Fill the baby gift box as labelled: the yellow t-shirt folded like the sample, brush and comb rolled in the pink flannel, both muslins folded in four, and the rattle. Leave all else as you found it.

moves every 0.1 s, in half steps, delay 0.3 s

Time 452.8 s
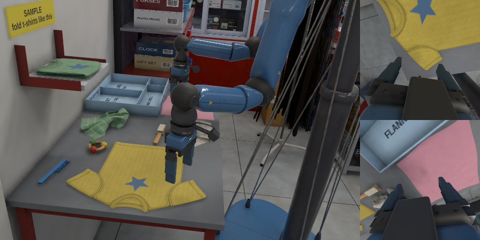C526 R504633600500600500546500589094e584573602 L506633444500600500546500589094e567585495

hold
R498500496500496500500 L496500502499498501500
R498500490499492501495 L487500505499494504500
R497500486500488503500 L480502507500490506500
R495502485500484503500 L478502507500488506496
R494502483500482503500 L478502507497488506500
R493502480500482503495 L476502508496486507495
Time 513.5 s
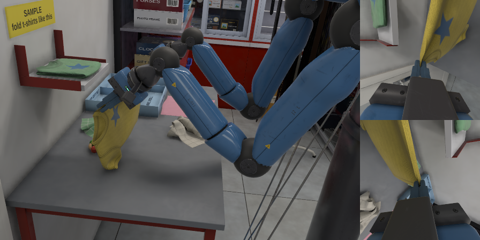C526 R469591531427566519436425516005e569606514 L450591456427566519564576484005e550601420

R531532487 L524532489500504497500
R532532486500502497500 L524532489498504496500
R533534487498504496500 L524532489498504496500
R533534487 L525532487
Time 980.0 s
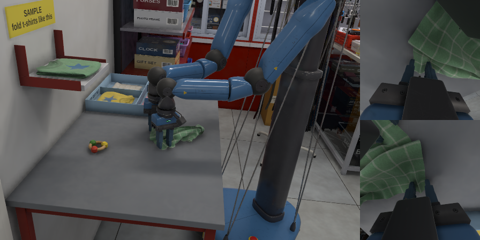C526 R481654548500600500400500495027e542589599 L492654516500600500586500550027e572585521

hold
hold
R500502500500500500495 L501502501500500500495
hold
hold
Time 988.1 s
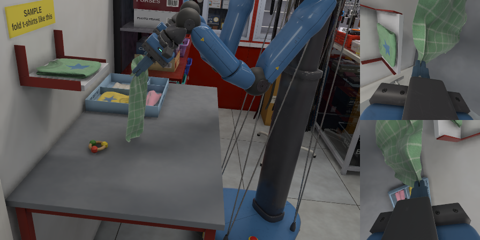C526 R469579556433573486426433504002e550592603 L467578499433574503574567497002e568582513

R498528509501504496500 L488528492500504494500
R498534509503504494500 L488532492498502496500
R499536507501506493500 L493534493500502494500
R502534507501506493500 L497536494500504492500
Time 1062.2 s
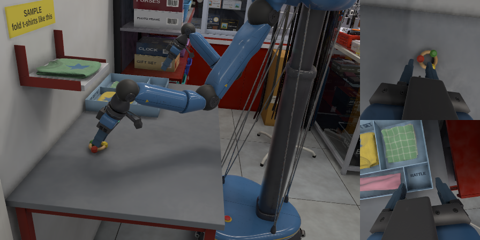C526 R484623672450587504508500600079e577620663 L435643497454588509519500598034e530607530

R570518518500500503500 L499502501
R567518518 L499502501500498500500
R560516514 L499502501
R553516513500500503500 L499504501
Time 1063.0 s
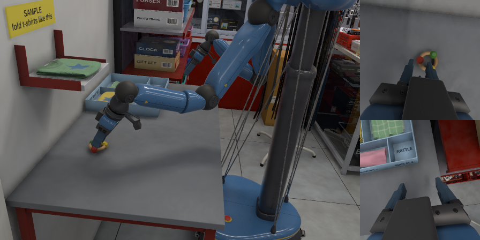C526 R514630679447585504508500600079e610623658 L434644498454588508518500598034e530607531

hold
hold
L499502501
L496506502
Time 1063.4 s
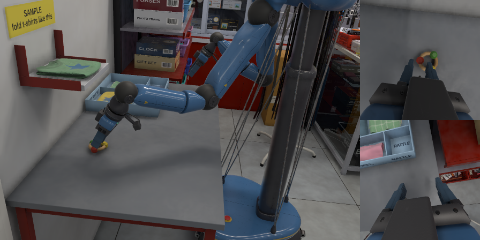C526 R519631680447585504508500600079e615622656 L433645498454588508518500598034e530607531

L496510502
L494512500
L493514502
L493514502
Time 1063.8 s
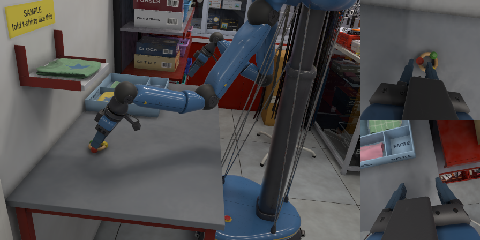C526 R519631680447585504508500600079e615622656 L433645498454588508518500598034e529607531

L493514502
L493512502
L493512502
L493510502
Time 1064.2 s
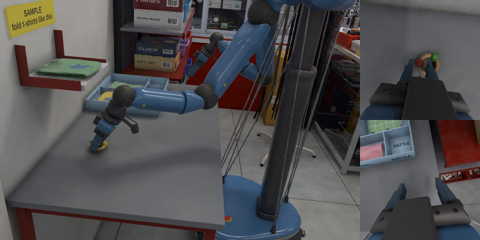C526 R519631680447585504508500600079e615622656 L431649498454588508518500598034e528606531

L496508502
L497506500
L499504501
hold
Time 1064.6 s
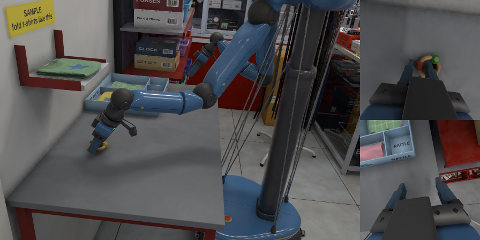C526 R519631680447585504508500600079e615622656 L430651498454588508518500598034e528606531

L500500500
hold
L500500500500500500466
hold
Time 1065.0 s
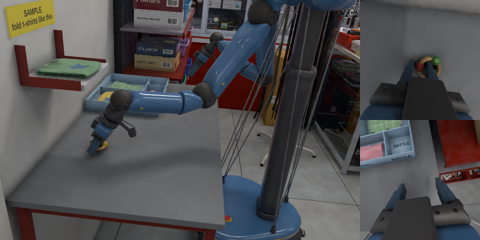C526 R519631680447585504508500600079e615622656 L429652499454588508518500598034e527605531

hold
hold
hold
hold
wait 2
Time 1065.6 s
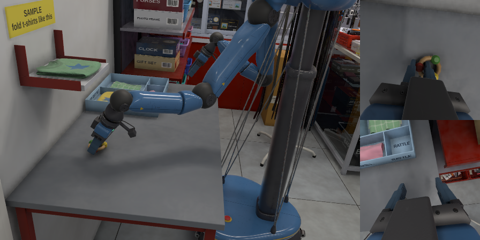C526 R519631680447585504508500600079e615622656 L429653499454588508518500598024e527605531

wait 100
L504492498
L508486500
L511482499
L511478499
L511476499
L511478499
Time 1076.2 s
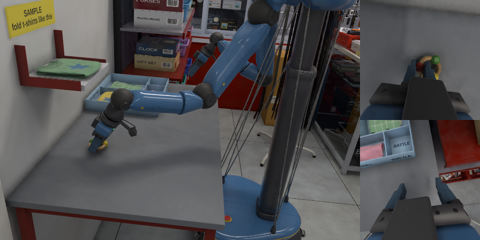C526 R519631680447585504508500600079e615622656 L430651498454588508518500598024e528606531

L513480504
L515480511
L517480520
L517478529500502500500
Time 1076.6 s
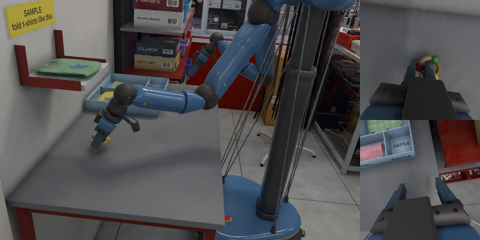C526 R519631680447585504508500600079e615622656 L433646498454588508518500598024e529607531

L517478540
L519480550
L521480554501502499500
L521478560
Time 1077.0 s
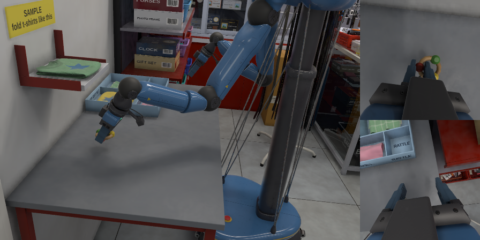C526 R519631680447585504508500600079e615622656 L436642502454588508519501598024e532609533

L522480566500502500500
L523482570
L523482573501504501500
L522484574
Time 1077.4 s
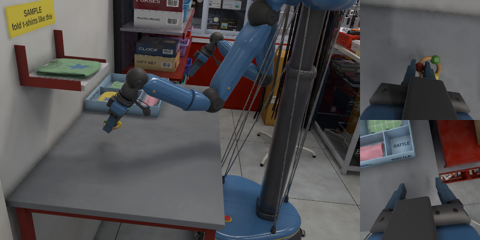C526 R519631680447585504508500600079e615622656 L441637515454588509520500598024e537613539

L521488575501502499500
L519490574501502499500
L520492573500504500500
L520494570
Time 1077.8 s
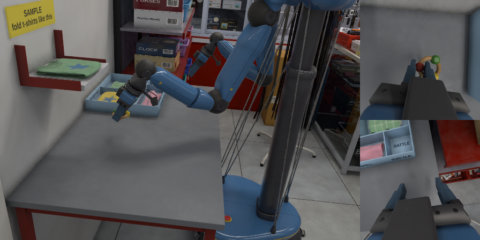C526 R519631680447585504508500600079e615622656 L447633533454588510522501598024e543617547

L519496571501502499500
L519498574501504499500
L519498577
L519498580500504500500
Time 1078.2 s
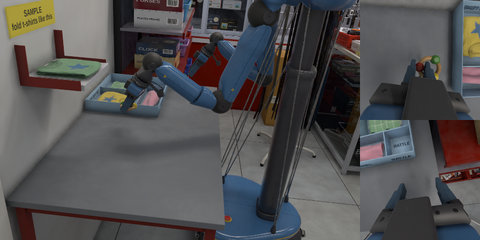C526 R519631680447585504508500600079e615622656 L451631547454588510523501597024e547619551

L518500584
L518500587500504500500
L520498591501504501500
L519498593503504500500
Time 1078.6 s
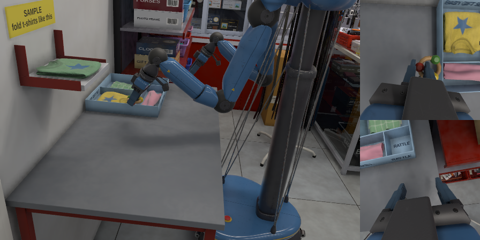C526 R519631680447585504508500600079e615622656 L455631564455588512526501597024e550620556

L519498593501506499500
L519498593
L519500593500504500500
L517500591500504500500
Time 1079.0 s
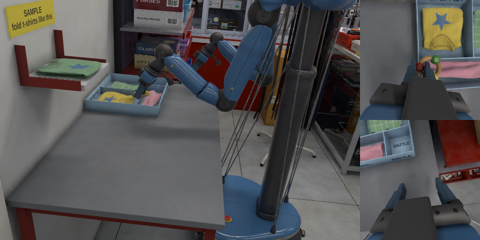C526 R519631680447585504508500600079e615622656 L459631584455588513528500596024e553620561

L517498588501504501500
L517498586501504501500
L515498581
L514498580501502499500
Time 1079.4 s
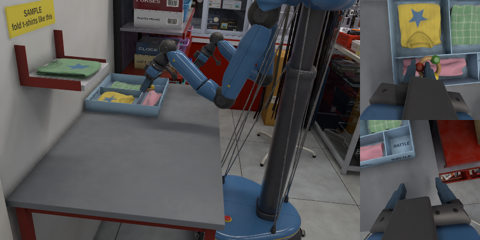C526 R519631680447585504508500600079e615622656 L463631605455588514531501595024e552620567

L513500574
L512500567500502500500
L512500565
L511500562
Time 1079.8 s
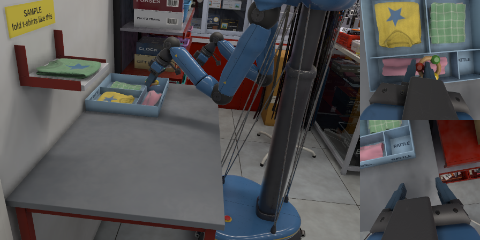C526 R519631680447585504508500600079e615622656 L467631623456588515533500594024e550618574

L511502562
L511504562
L510506560
L510508558
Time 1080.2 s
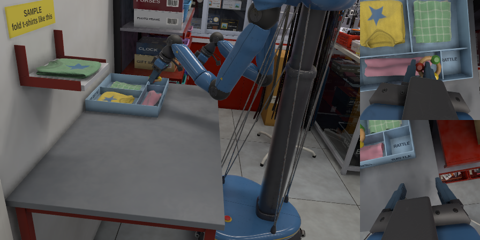C526 R519631680447585504508500600079e615622656 L469631638456588515533501594024e548615581

L508508553
L508506551
L508506545
L506506541
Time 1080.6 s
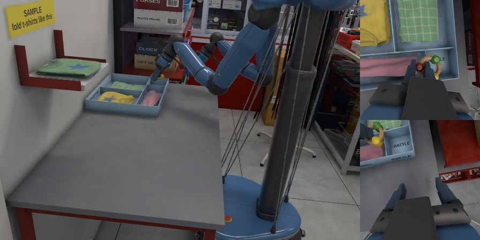C526 R519631681447585504508500600079e615622656 L472633652456588515533501594024e547613588

L506504532
L505502524
L502502513
hold
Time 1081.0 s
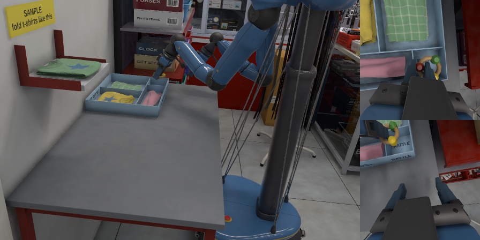C526 R519631681447585504508500600079e615622656 L474635663456588515533501594024e546609595

hold
hold
hold
hold
hold
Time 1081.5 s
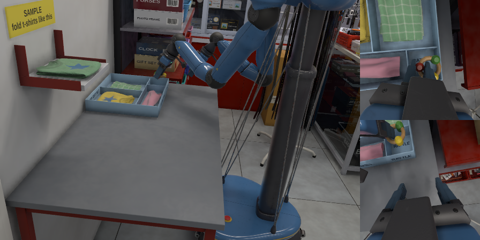C526 R519631680447585504508500600079e615622656 L474635665456588515534500594024e545609596

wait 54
L500506500
L499516501
L497522500
L496524502
L496526502
L497526500
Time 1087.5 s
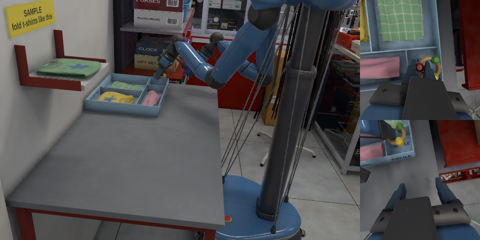C526 R519631680447585504508500600079e615622656 L474637665456588515534501594023e546609595

L497524500
L499520501
L499516501
L500516500
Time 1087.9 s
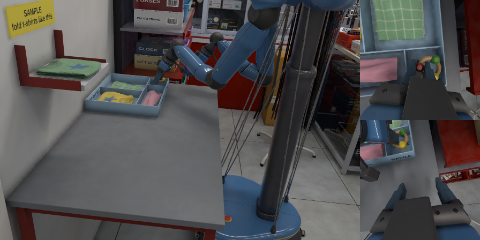C526 R519631681447585504508500600079e615622656 L473643666456588515533501594023e546609595

L500514500
L500514500
L499512499
L499512499
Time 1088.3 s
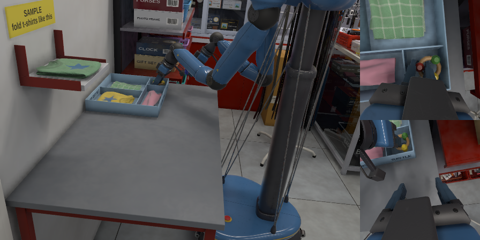C526 R519631681447585504508500600079e615622656 L473647666456588515534500594023e546610594

L500510500
L500508500
L500508500
L500506500
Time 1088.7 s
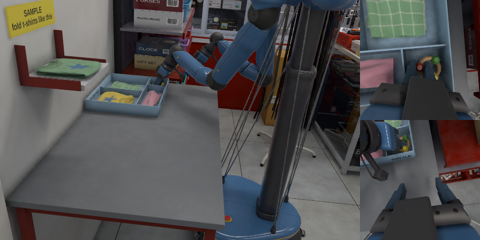C526 R519631680447585504508500600079e615622656 L472650666456588515534500594023e546610594

hold
hold
hold
hold
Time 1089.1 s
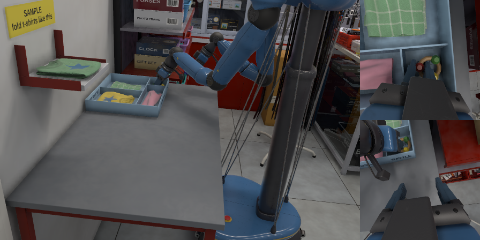C526 R519631680447585504508500600079e615622656 L472652666456588515534500594023e546610594

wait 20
L501502499500500500510
L501502499500500500509
hold
hold
hold
hold
hold
hold
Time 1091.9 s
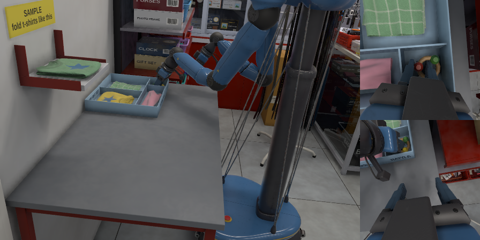C526 R519631681447585504508500600079e615622656 L472652666456588515534500594032e547610594

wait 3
L501494499
L504490498
L508488497
L511484497
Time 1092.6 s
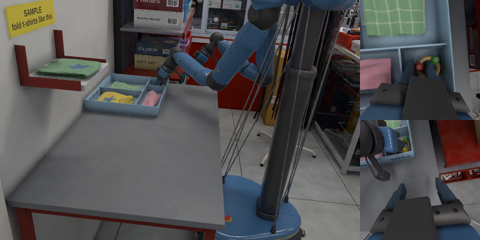C526 R519631681447585504508500600079e615622656 L472651666456588515533500594032e547610594

L511482497
L508480497
L508480497
L510478498
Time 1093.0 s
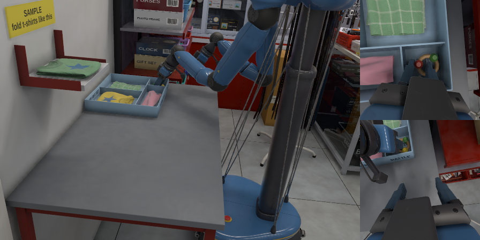C526 R519631681447585504508500600079e615622656 L474649665456588515534500594032e547611593

L510472498
L508466497500500500503
L508462497
L508460497
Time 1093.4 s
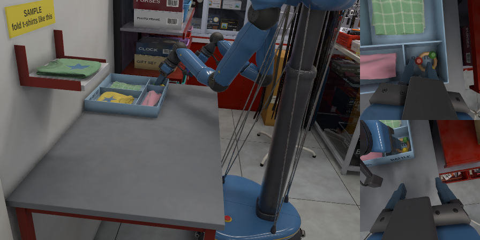C526 R519631680447585504508500600079e615622656 L476644664456588516534500594032e548611593

L508464497
L511470497500500500507
L514478491
L519486482500500500506
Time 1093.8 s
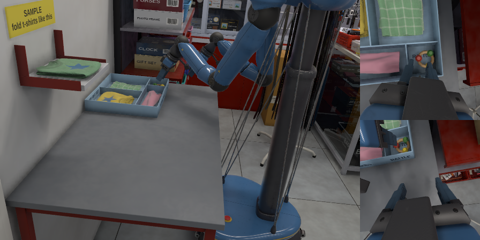C526 R519631680447585504508500600079e615622656 L478635664455588516534500594035e548611593

L526490472
L531490463500500503506
L533490455502500504500
L536492449502500504505
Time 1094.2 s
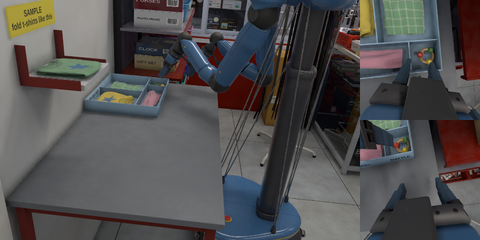C526 R519631681447585504508500600079e615622656 L482631661455588516534500594047e550612592

L537492442
L540492439500500503506
L540494439502500504500
L540494439502498504505
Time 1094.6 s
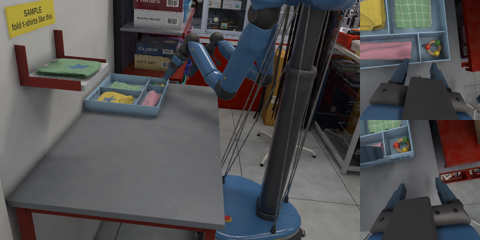C526 R519631680447585504508500600079e615622656 L491629648453587517534500594058e558618581

L538494440500498506500
L536496443500500506506
L531496448
L526496453500500503505
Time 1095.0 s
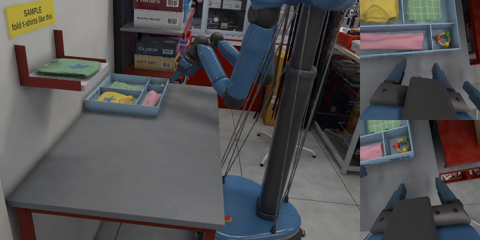C526 R519631680447585504508500600079e615622656 L498627636450585518533500594069e564621572

L522498464
L517498475
L509498487
hold
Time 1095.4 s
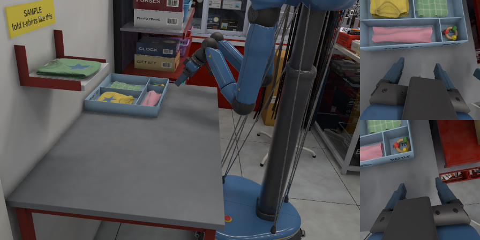C526 R519631680447585504508500600079e615622656 L505627625448583519534500594080e572623561

hold
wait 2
L500500500501500501500
hold
hold
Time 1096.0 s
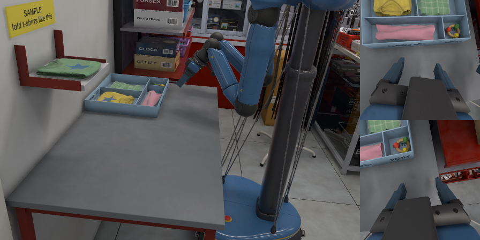C526 R519631681447585504508500600079e615622656 L507626623448583518534500594080e574623558

hold
hold
hold
hold
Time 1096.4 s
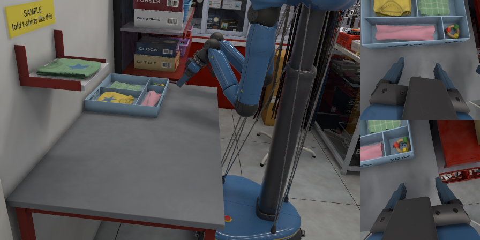C526 R519631680447585504508500600079e615622656 L507626623447583519534500594080e574623557

hold
hold
hold
hold
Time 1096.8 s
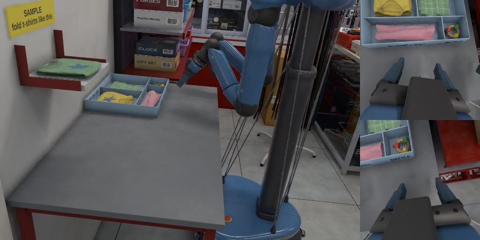C526 R519631680447585504508500600079e615622656 L507626623447583519534500594080e574623557

hold
hold
hold
hold
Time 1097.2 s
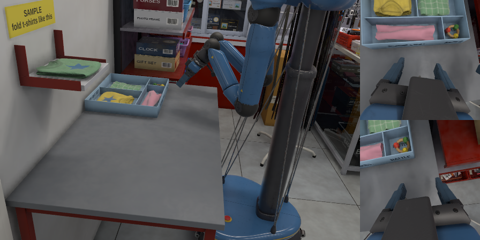C526 R519631680447585504508500600079e615622656 L507626623447583519534500594080e574623557

done
